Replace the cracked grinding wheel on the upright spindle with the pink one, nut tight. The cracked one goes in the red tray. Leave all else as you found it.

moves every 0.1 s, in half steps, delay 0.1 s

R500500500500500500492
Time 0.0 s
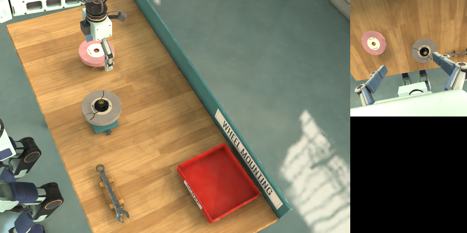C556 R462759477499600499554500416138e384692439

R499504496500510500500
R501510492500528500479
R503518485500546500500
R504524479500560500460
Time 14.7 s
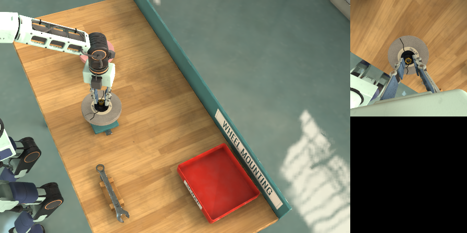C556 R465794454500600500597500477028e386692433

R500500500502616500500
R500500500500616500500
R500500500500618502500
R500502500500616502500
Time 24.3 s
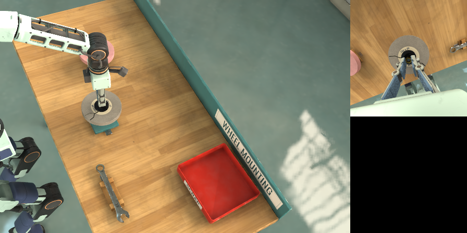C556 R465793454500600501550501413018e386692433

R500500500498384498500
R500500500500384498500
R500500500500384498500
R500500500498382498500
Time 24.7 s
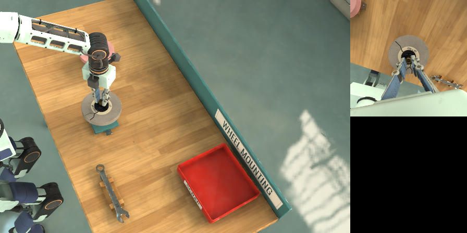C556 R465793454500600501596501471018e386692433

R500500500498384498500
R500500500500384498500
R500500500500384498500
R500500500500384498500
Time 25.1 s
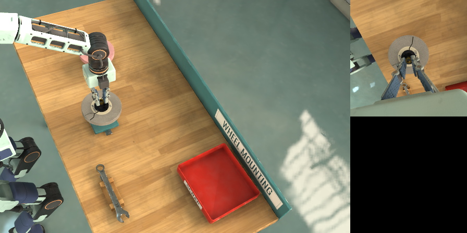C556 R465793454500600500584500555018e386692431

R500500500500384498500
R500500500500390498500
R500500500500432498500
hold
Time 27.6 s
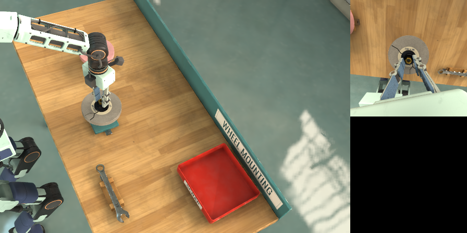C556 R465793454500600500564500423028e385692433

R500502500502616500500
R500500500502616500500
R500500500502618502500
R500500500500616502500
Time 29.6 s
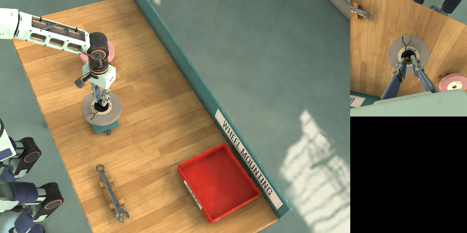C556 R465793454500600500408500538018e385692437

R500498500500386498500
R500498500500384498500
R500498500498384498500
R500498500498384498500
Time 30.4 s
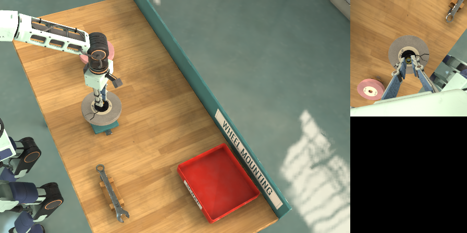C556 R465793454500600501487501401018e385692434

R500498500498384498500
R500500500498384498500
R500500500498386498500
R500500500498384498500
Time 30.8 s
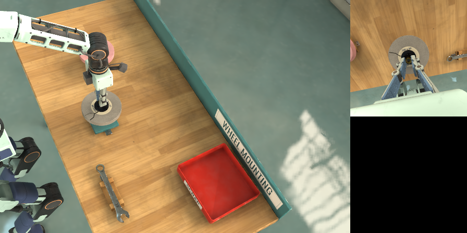C556 R465793454500600501567501426018e386692433

R500500500498384498500
R500500500500382498500
R500498500500382498500
R500498500498384498500
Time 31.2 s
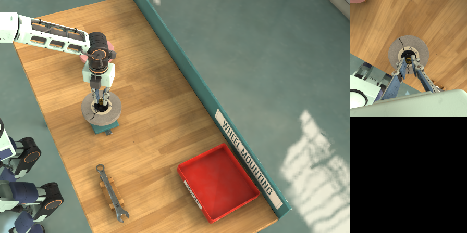C556 R465793454500600501600500493018e386692432

R500496500498384498500
R500494500500384498500
R500492500500384498500
R500490500500384498500
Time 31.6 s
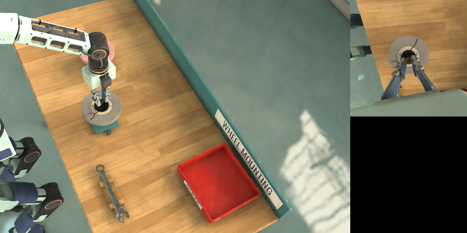C556 R465793454500600500570500572018e386692431

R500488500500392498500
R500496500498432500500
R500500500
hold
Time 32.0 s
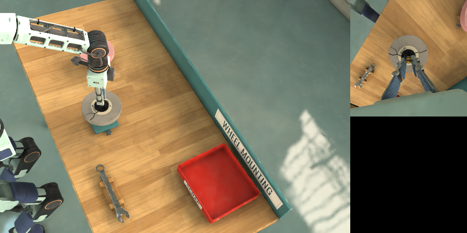C556 R465791454500600500504500600018e386692430

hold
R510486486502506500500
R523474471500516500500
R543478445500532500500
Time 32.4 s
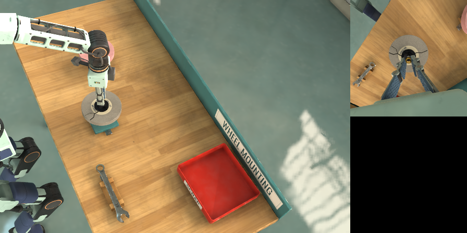C556 R466790453500600500505500600018e386692430

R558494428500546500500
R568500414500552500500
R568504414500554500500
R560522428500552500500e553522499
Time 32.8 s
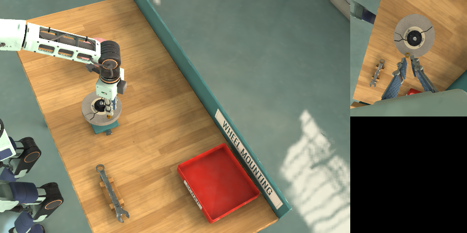C556 R479788436499600501540500592004e397695428

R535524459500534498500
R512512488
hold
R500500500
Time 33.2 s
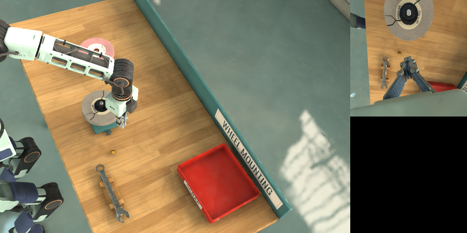C556 R486791429500600501558499582000e401697428

hold
R496506499
R482528491500494500500
R470552483500488500500
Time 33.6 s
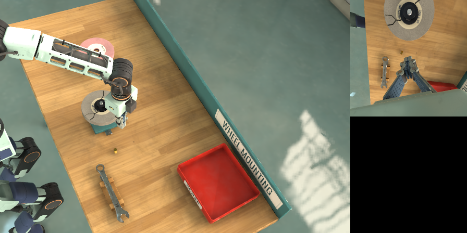C556 R485792428500600501557499582000e400697428

R459574477500482500500
R455582476498480500500
R462578481498484500500
R475570486500490500500
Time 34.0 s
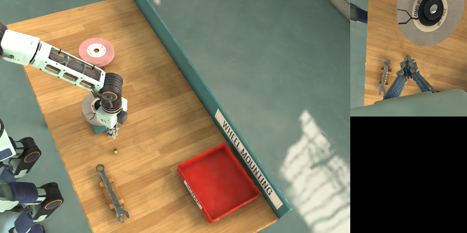C556 R476808423500600500546500589000e399696426

R488564492500494500500
R499554494
R504538497
R506524497
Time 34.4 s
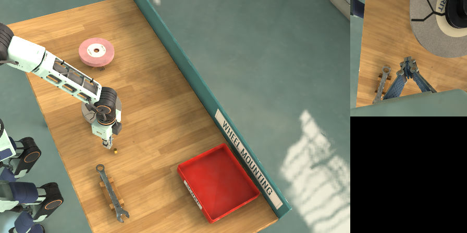C556 R474821422500600500542500591000e404699425

R511508496
R515498495
R515494495
R515492493
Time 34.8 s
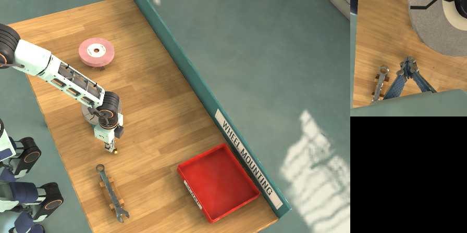C556 R477823421500600500542500591000e407700425

R511484494
R506474497500500500510
R502460500500500500509
R502446500500500500527
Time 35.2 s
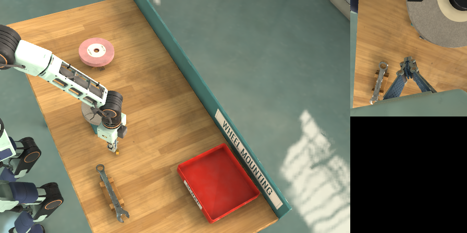C556 R479819420500600500542500591003e405699425

R502426500
R498414500500500500531
R498420500
R500440500
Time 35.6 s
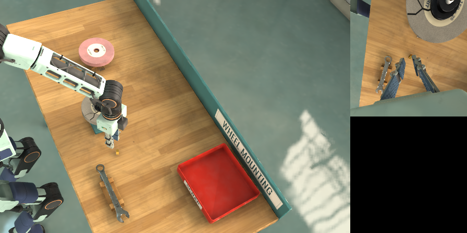C556 R479804420500600500542500591032e399696425

R502470500
hold
R500502500
hold
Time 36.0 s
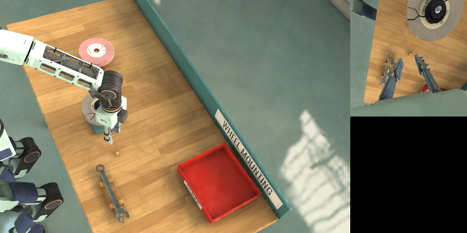C556 R479796420500600500542500591040e396695425

R500502500500504500500
R500506500500518500500
R500510500500536500497
R500514500500552500500
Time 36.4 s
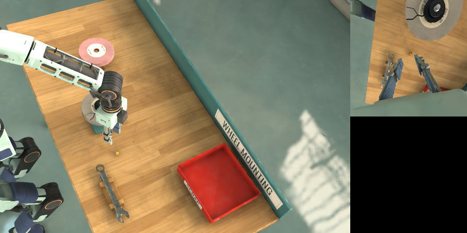C556 R479797420500600500548500588040e397695425

R500518498500566500500
R500522498500582500500
R500524500500594500500
R500524500500598500500
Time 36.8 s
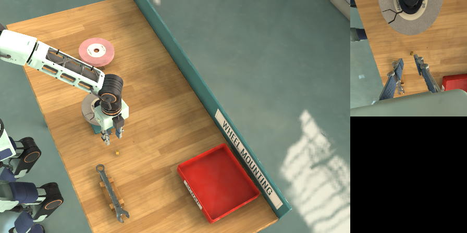C556 R479801420500600500583500555037e398696426

R500526498502598500500
R502526498508600497500
R502526498511600492500
R500524500512598488500e486494511
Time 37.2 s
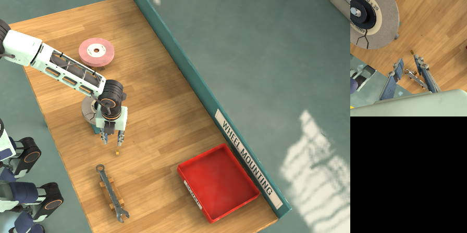C556 R479806419501600501599499484037e400697428

R500524500512596486500
R502524500514594485500
R502522498514590487500
R502518498512578490500
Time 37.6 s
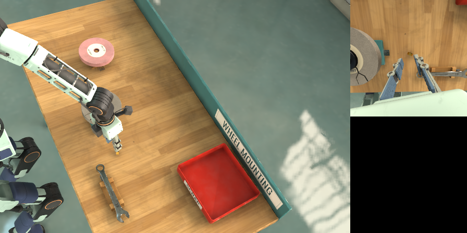C556 R479812419515599505555496417037e396695431

R502518500510564490500
R504520499507544493500
R506526499503526495500
R508536499
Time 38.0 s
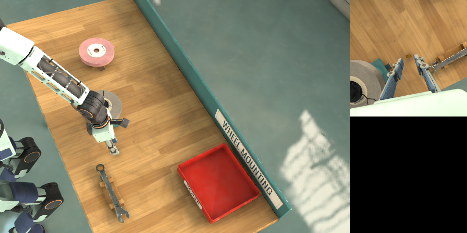C556 R480816419523597504518499402037e395695432

R509540502500502500500
R508534501
R506524501
R502512502
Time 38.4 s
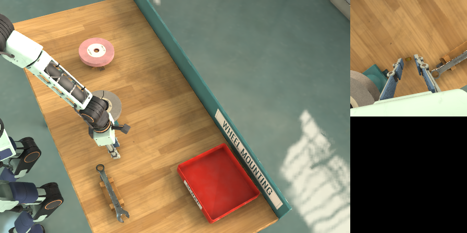C556 R482825419524597503513500401037e402698433

R500502500500500500462
hold
hold
hold
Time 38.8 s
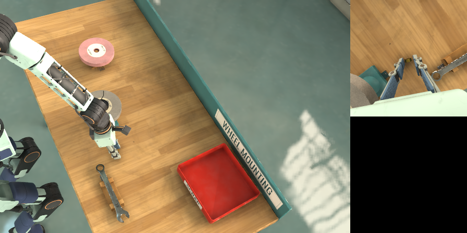C556 R482825419524597503513500401021e402698433

hold
hold
hold
hold
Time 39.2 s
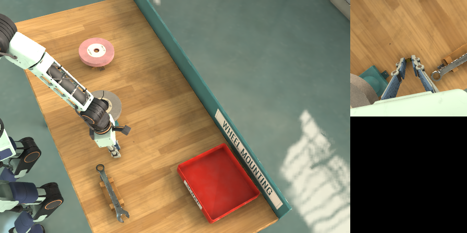C556 R482825419524597503513500401020e402698433

R502494502496494513500
R505490503491488528500
R507492503487486539500
R504496501484484546500
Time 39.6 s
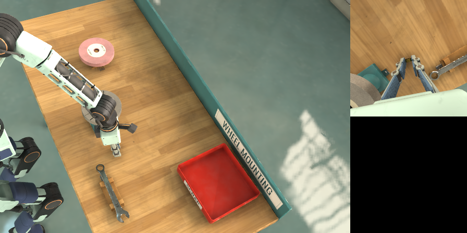C556 R482824419506600498521497402020e409702437

R504498501482482548500
R504500501482482548500
R505502503484482548500
R505504503484482548500
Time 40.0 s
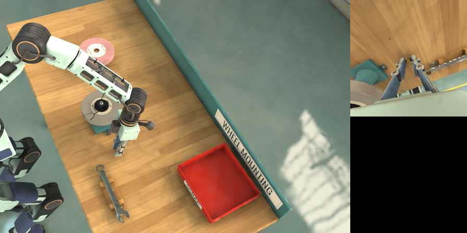C556 R483823420472595485535495406020e426717443

R503506504484482548500
R502506502484484546500
R502506502487486539500
R502508502491488530500
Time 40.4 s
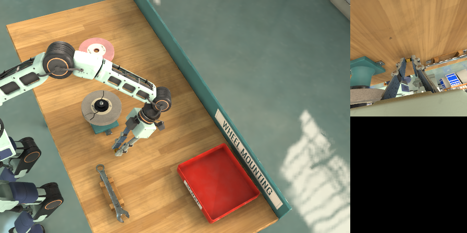C556 R484823420447580471546498411020e437733446

R500504502495494515500
hold
R498500500500500500500
hold
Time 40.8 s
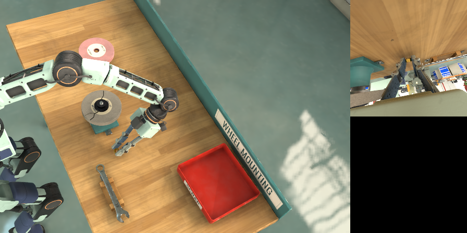C556 R484824420441573466549500413020e443744447

hold
hold
R500504500
R500508500
R500510498
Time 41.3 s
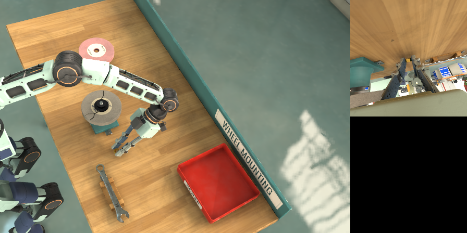C556 R484825420441573466550500413020e443744447

R502512498
R500500500
hold
hold
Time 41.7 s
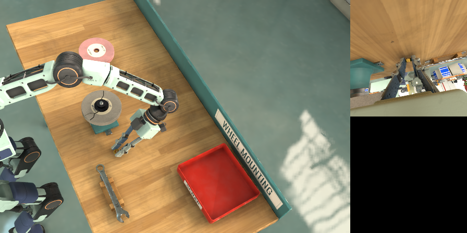C556 R484825420441573466549500413020e443745447

hold
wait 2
R502500500500500500515
hold
hold
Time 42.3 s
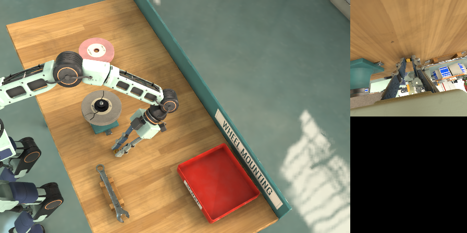C556 R485825420441573466550500413023e443744447

hold
hold
hold
R500474500502500498500
R500446500505502493500
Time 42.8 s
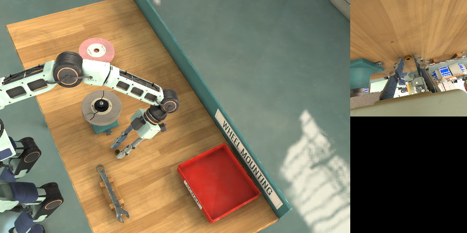C556 R485825420441573466550500413035e443744447

R500420500511504480500
R500406500515506469500
R500394500518508462500
R501396504519510460503
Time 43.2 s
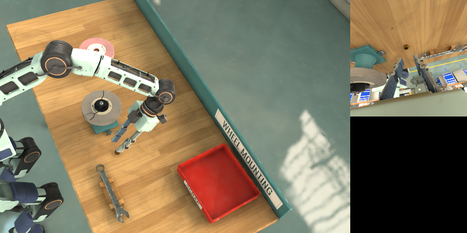C556 R485807420454585475547499411036e430721443

R493406520519510460503
R481420538518508462503
R463450564515506471500
R452482580512504477503
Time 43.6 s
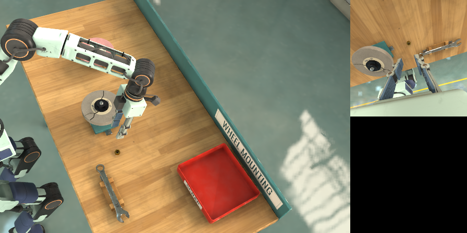C556 R483789425477597488541498409041e412705440

R447498591509504482500
R445500591509504484503
R449508587509504484500
R453520578509504484500
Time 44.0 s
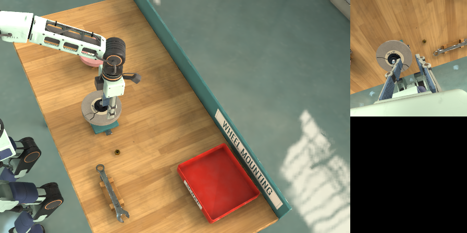C556 R470787446494600497537499407048e388693437

R470536548
R491544516
R502540502
R500526500
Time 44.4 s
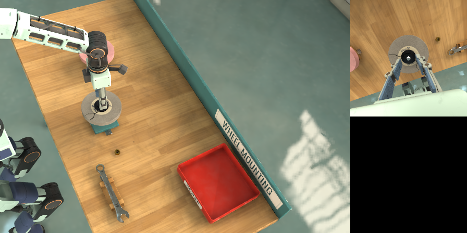C556 R465794454500600500536500407048e385692437

R498512498
R500504500500500500460
R502500500500500500460
R502500500500500500460
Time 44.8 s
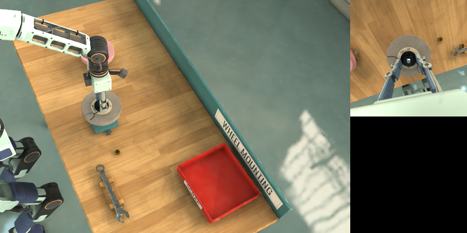C556 R465798454500600500536500407046e386693438

R500500500500500500463
hold
hold
hold
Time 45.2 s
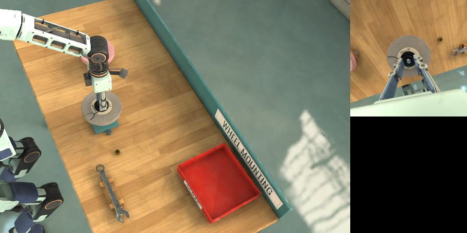C556 R465798454500600500536500407033e386693438

hold
R500480500
R498460500
R495442507
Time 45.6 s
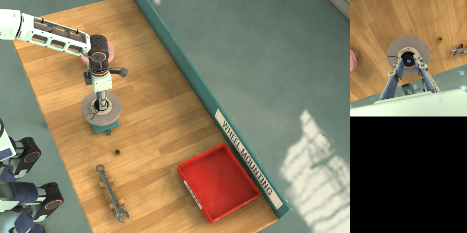C556 R465795454500600500536500407033e386692437

R489440520500504500500
R473458554500508500500
R458484583500512500500
R451498598500514500500
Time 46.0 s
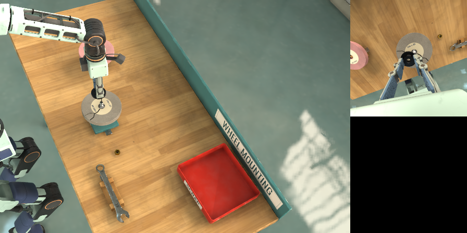C556 R460785465500600500531500405033e380691436

R450502596502514500500
R453518590502514502500
R459538579502514502500
R476570549502512502500
